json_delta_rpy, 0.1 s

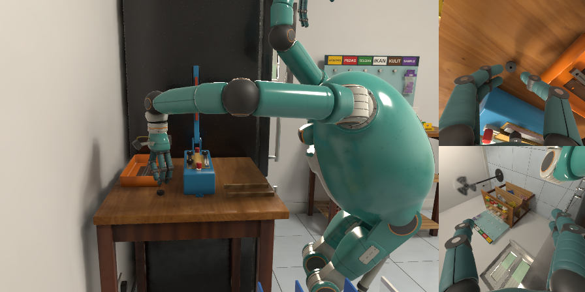R 120 -243 624, -49 -50 -71, 70 26 -66, 126, tips 0 -75 146, 12 74 147, -12 74 147. L 630 244 56, -1 0 -100, 70 -71 -1, 29, tips 0 23 145, 12 -22 146, -12 -23 146. Base. Camera 307 1211 381, 13 -97 -21, -99 -14 1

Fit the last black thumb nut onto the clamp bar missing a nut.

{"left": {"position": {"x": 0.5, "y": -0.7, "z": -3.3}, "rotation": {"roll": 0.0, "pitch": -0.4, "yaw": 3.0}}}
